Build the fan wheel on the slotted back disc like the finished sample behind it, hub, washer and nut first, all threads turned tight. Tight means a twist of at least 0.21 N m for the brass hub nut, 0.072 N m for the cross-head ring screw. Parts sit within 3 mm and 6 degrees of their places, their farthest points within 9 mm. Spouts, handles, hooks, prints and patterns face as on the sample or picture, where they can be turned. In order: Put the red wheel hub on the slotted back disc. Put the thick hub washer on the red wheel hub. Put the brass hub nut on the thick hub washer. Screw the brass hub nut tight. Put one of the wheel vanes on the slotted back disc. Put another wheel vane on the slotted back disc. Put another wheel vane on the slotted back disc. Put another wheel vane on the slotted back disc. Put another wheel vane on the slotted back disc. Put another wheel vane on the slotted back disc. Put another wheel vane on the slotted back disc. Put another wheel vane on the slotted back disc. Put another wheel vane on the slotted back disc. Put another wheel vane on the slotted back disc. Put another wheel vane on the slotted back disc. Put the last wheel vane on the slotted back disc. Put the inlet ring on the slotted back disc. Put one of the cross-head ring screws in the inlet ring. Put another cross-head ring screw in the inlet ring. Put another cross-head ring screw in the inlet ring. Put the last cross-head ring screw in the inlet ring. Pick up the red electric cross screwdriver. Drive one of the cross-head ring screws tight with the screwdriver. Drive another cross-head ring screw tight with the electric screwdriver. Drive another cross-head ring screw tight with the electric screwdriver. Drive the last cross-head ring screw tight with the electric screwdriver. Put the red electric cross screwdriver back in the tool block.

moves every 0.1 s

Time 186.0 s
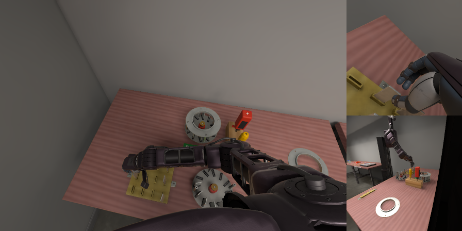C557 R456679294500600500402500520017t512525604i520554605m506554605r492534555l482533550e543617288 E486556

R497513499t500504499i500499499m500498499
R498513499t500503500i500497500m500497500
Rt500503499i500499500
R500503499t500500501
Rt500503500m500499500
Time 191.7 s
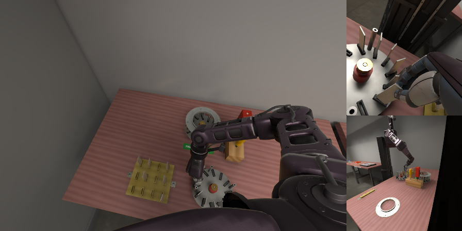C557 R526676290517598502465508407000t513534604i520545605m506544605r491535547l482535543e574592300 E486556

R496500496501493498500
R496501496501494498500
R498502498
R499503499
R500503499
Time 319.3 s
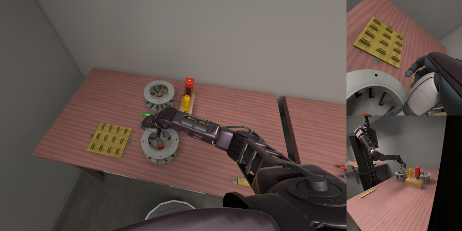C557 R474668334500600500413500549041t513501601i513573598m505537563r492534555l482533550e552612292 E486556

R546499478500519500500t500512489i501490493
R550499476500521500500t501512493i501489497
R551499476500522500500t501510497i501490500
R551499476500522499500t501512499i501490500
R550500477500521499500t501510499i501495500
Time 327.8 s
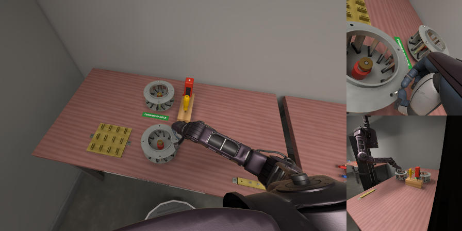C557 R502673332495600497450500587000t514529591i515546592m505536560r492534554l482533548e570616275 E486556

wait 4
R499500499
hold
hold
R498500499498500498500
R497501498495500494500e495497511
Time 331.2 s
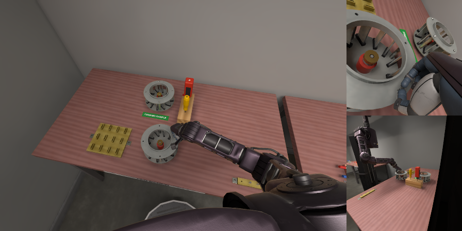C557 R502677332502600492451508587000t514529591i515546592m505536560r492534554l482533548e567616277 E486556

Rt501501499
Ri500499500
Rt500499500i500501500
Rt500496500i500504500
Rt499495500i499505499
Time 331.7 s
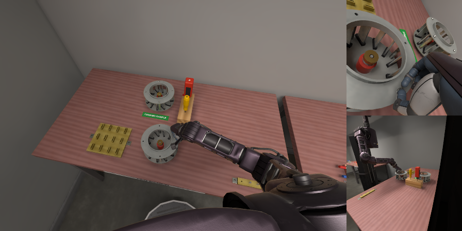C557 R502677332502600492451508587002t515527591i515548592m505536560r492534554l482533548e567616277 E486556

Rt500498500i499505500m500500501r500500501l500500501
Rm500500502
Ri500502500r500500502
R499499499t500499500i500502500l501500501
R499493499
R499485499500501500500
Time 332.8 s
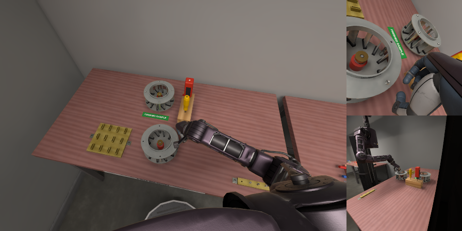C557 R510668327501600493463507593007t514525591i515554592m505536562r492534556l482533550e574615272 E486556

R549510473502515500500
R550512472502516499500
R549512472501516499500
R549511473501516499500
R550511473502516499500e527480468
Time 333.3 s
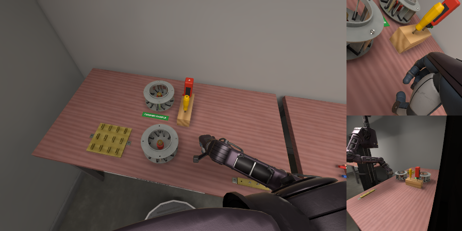C557 R533673315500600495489505599007t514525591i515554592m505536562r492534556l482533550e588609255 E486556

R550511472502516499500
R549512472501516499500
R550512472501516499500
R549511473501516499500
R550511473502516499500
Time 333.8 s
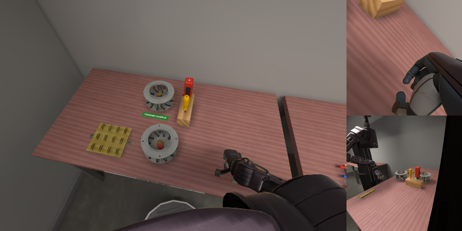C557 R557678302499600497515503599007t514525591i515554592m505536562r492534556l482533550e597600240 E486556

R550511473501517499500
R549512473501517499500
R548513474501516499500e502489475
R542520477501513499500e496498478
R534526482501510499500e490507483
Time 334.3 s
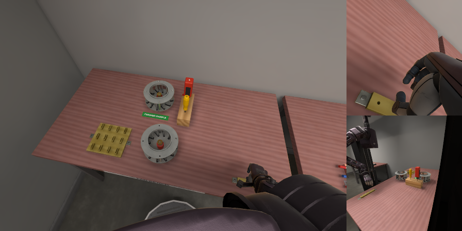C557 R581684289500600499540501592007t514525591i515554592m505536562r492534556l482533550e599594227 E486556

R520527489501506499500e487514490
R508522495
R500513500
hold
hold
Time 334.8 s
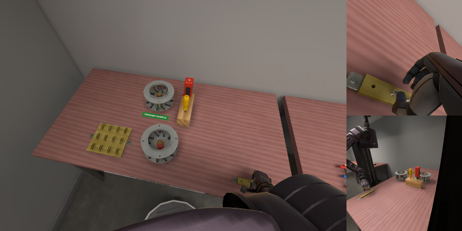C557 R586693286500600500545500589007t514525591i515554592m505536562r492534556l482533550e594599224 E486556

R499500500
hold
R499502500
R499505500
R499508501
R499510501
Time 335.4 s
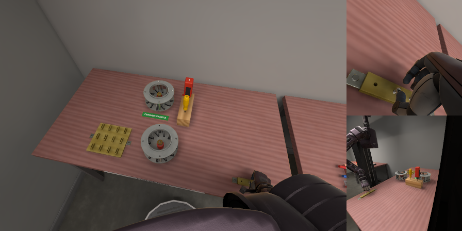C557 R586696286500600500545500589007t514525591i515554592m505536562r492534556l482533550e593600224 E486556

R499508501
hold
hold
hold
Rt500505500i500494500
hold
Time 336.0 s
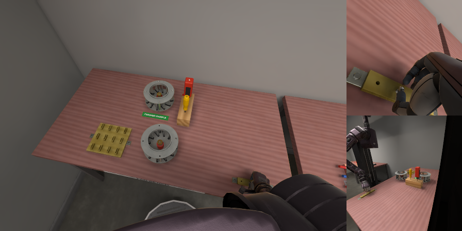C557 R586697286500600500545500589004t514527591i515551592m505536562r492534556l482533550e592602225 E486556

Rt500505500i501494500
Ri501494500
Ri501494499
Rt500498499i500498498
Rm500500499r500500499l500500499
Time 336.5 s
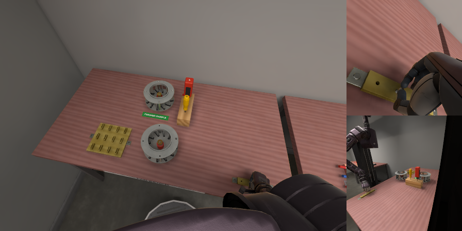C557 R586697286500600500545500589000t514528591i516545592m505536562r492534556l482533550e592602225 E486556

Ri500501499r500500498
R499499501t500502499i500498500
R499497501t500502500m500500499l500500499
R499496500t500505500i500497500m500500501r500500501l500500501
R499495500t500502500i500500499l500500501
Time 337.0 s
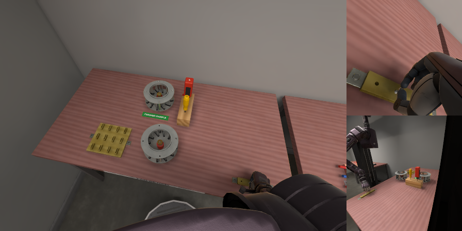C557 R586696286500600500545500589000t514529591i516546592m505536561r492534554l482533549e592601224 E486556

R499494500m500501500r500501500l500501500
R499493501i500499499m500500499l500500499
R499493501
R499493501
R499490500500499500500
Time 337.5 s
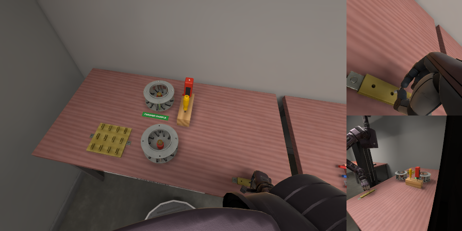C557 R586693286500600500545500589000t514529591i516546592m506536561r492534554l482533549e594599224 E486556

R499485500500497500500
R494479504500493500500
R485475509500489501500
R472476517499484501500e517483522
R460482524499481501500e512492530
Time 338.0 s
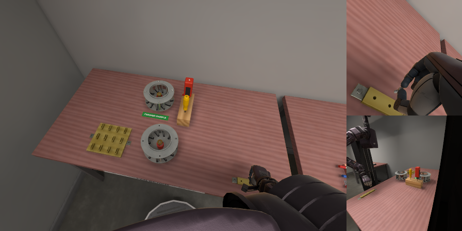C557 R580683290499600500529500596000t514529591i516546592m506536561r492534554l482533549e600592227 E486556

R452486530499479501500e507501536
R449489532500478501500e502506536
R448489532500478501500
R448488531500478501500
R449488531499478501500
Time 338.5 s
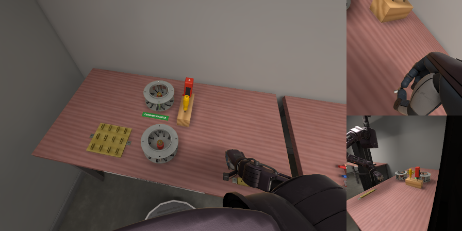C557 R556678304499600499494501600000t514529591i516546592m506536561r492534554l482533549e601595244 E486556

R449489531499478501500
R448489532500478501500
R448489531500478501500
R449488531500478502500
R449488531499478502500
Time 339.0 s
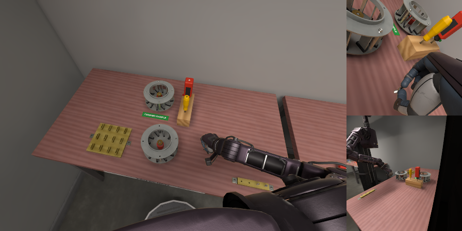C557 R532673319498600498459501591000t514529591i516546592m506536561r492534554l482533549e594601262 E486556

R449489531499479501500
R448488531500479501500
R448488531500478501500
R449488531500478501500
R449488531500478501500
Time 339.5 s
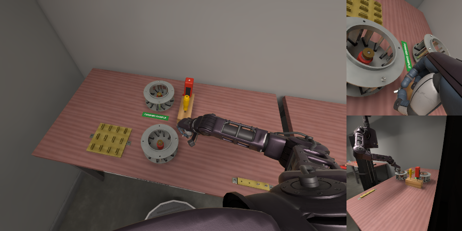C557 R508668334498600496429501571000t514529591i516546592m506536561r492534554l482533549e581603283 E486556

R449488530500478501500
R449489530500478501500
R449492530500479501500
R455500526500482501500
R465513519500488501500
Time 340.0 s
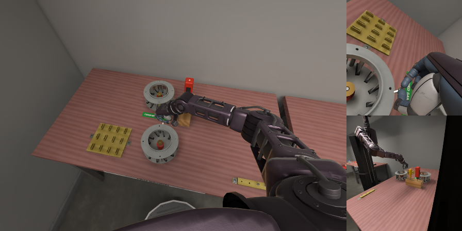C557 R485665348498600495410500543000t514529591i516546592m506536561r492534554l482533549e559600302 E486556

R480522511500494500500
R490524504
R497518501
hold
R500503499
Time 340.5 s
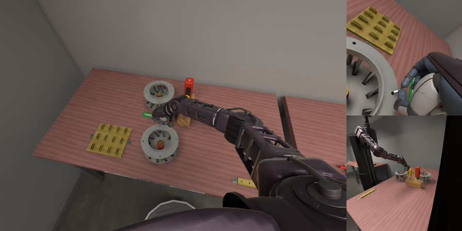C557 R481673350498600494409500541000t514529591i516546592m506536561r492534554l482533549e548603303 E486556

hold
hold
R499500498501500499500
R498501497505500494500
R497502497508500489500
R497501498507500491500
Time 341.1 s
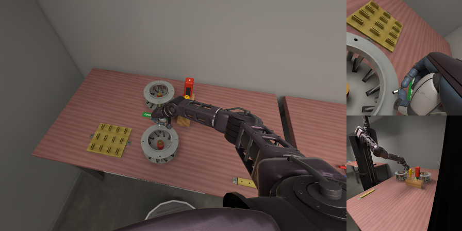C557 R481674350505600500409505541000t514529591i516546592m506536561r492534554l482533549e547603303 E486556

R498501499
R499501499501500499500
R499501499
R499501499
R500501499
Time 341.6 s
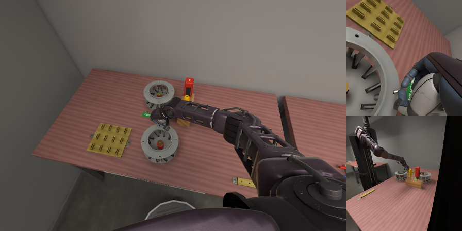C557 R481675350509600503409507541000t514529591i516546592m506536561r492534554l482533549e546603303 E486556

R500501499
R500501499
R499501499
R499501499
R499501499
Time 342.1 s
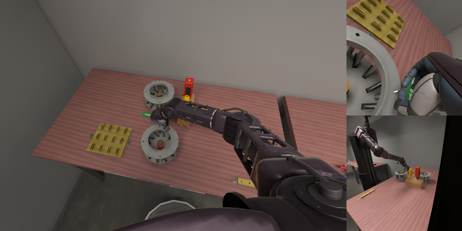C557 R481676350509600503409507541000t514529591i516546592m506536561r492534554l482533549e546603303 E486556

R499501499
R499502499
R499502499
R499502499
R499502499
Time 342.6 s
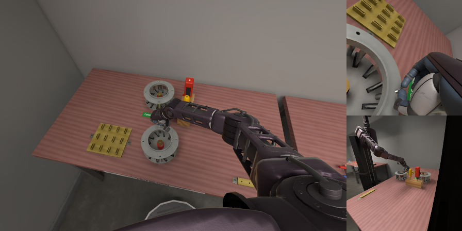C557 R481677350509600503409507541000t514529591i516546592m506536561r492534554l482533549e546604303 E486556

hold
R500501499
hold
hold
R499500499
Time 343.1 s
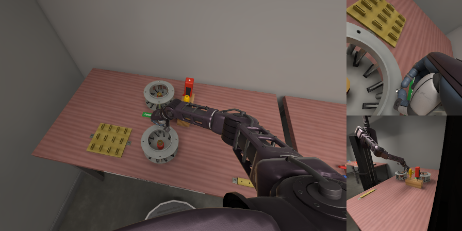C557 R481677350509600503409507541000t514529591i516546592m506536561r492534554l482533549e545604303 E486556

hold
Rm500500499r500500499
Ri500499500
Rt500500501i500501500m500500501r500500501
Rt500498500i500502500m500500501r500500501
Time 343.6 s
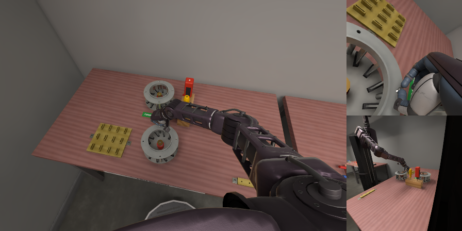C557 R481677350509600503409507541000t514529591i516546592m506536561r492534554l482533549e545604303 E486556

Rt500495500i499505500
Rt500497500i499506500l500500501
Rt500499500m500500501r500500501
hold
hold
R499495499t501499500i500502500
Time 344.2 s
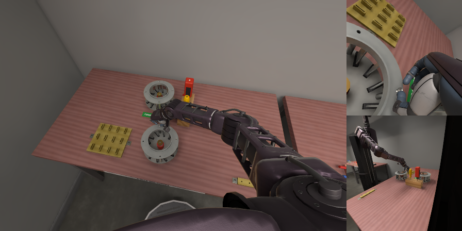C557 R481677350509600503409507541005t514526591i515552592m506536562r492534555l482533550e545604303 E486556

R499486499500501500500r500499500e509493504
R502477497501505500500i500501500
R508471495501510500500
R520476487500514501500
R535489479500517501500
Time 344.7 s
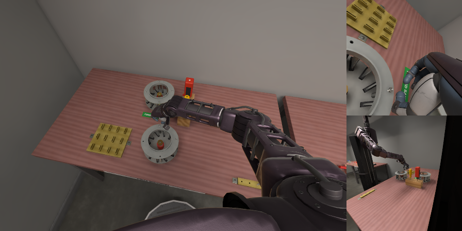C557 R484668348508600502414506551007t515525591i515554592m506536562r492533555l482533550e555601302 E486556

R547503471500519501500
R552508468501521501500
R553509468501521501500
R553509468501522501500
R554509468500521501500
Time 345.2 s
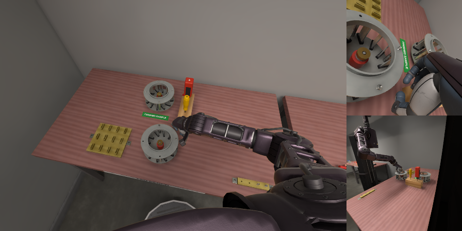C557 R508670334507600501436504576007t515525591i515554592m506536562r492533555l482533550e577605285 E486556

R553509468500521501500
R554510468500521501500
R553509468501521501500
R553509469501521501500e529485465
R553509468501522501500
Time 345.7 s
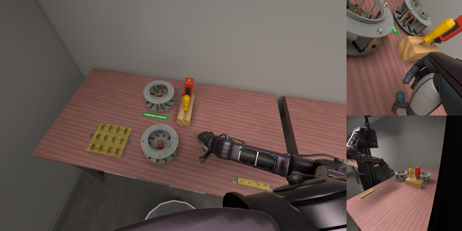C557 R534675319505600500466502594007t515525591i515554592m506536562r492533555l482533550e593601266 E486556

R553509469500522501500
R553509469500521501500
R554509469500521500500
R553509469501521500500
R552509469501522501500
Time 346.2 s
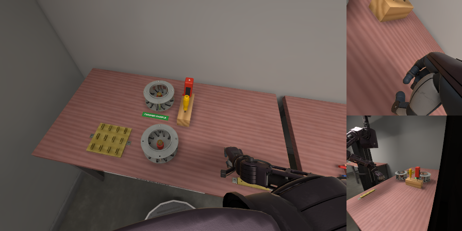C557 R560679304503600499500501600007t515525591i515554592m506536562r492533555l482533550e602592252 E486556

R553509468501522501500e511481480
R554509468500522501500
R554509469500521500500
R550514471500520501500
R545521474501518500500
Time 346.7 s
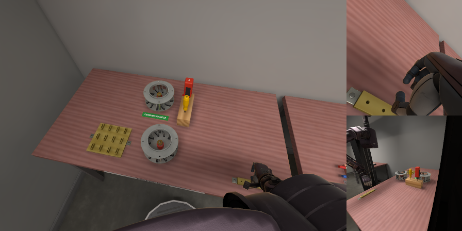C557 R586684289500600500535500594007t515525591i515554592m506536562r492533555l482533550e606584243 E486556

R532525480501513500500
R517525489
R505519496
hold
R498503501499500500500
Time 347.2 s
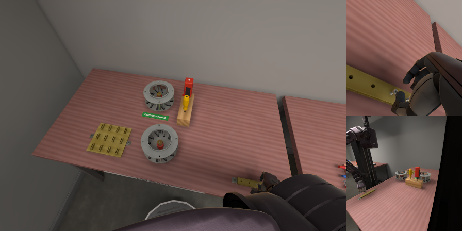C557 R595694284500600501545500589007t515525591i515554592m506536562r492533555l482533550e603591237 E486556

hold
hold
R499503501
R499507501
R499510500e495509501
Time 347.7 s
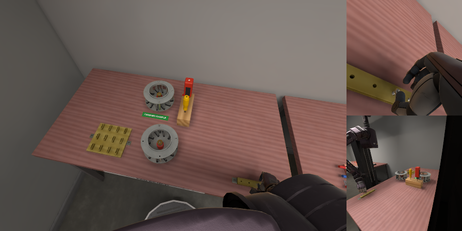C557 R595695284500600500545500589007t515525591i515554592m506536562r492533555l482533550e602592237 E486556

R499509500
R498506501
hold
hold
Rt500505500i501495500
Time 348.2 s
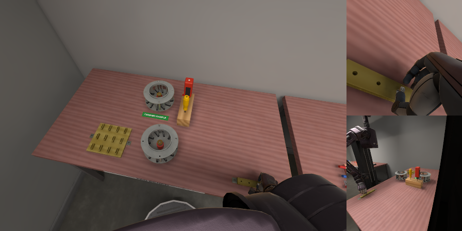C557 R595698284500600500545500589007t515525591i515554592m506536562r492533555l482533550e601594237 E486556

hold
Ri500495500
R499500500t499503500i500495500
Ri500495500
Rt500500499
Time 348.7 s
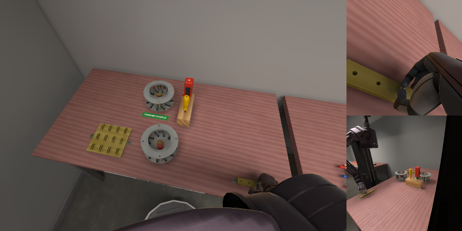C557 R595698284500600500545500589000t514530591i515547593m506536562r492533555l482533550e601594237 E486556

Rt500499499i500499499
R499499501m500500499r500501499l501500499
hold
R499498501t500502499i500498499
R499497500m500500499r500500499
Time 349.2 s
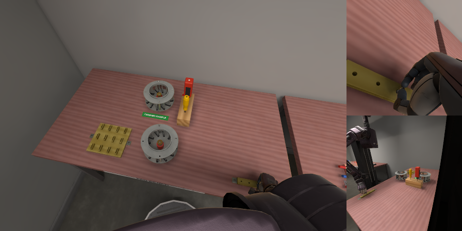C557 R595697284500600500545500589000t514529590i516546592m506536561r492534554l483533549e601594237 E486556

R499496500
R499495500
R499494500
R499493500
R499492501
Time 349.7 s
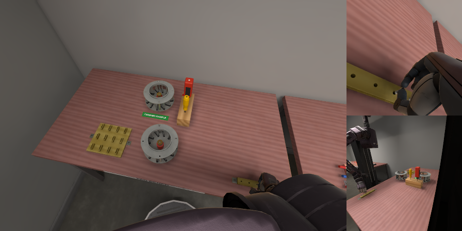C557 R595695284500600500545500589000t514529590i516546592m506536560r492534554l483533549e602592237 E486556

R499492501
R499487500500499500500
R497482500500497500500
R489476504500495500500
R477475508500492500500
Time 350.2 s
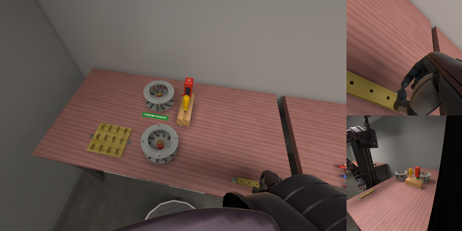C557 R592687285500600500541500591000t514529590i516546592m506536560r492534554l483533549e606585239 E486556

R462480514500490501500
R449486518500489501500e499505513
R442489520500488501500e494514512
R441490520500488501500e491519511
R441490520500487501500e489521510
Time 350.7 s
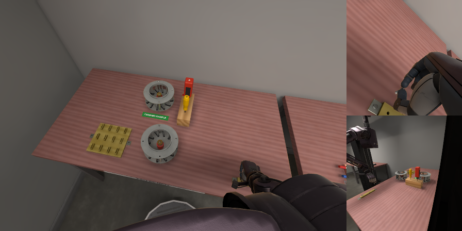C557 R568680293499600500523500597000t514529590i516546592m506536560r492534554l483533549e605588244 E486556

R441490520500487501500e486524511
R441489521500487501500e484526512
R441490521500488501500e481528514
R440490520500488501500e478529516
R441489520500488501500e475528518
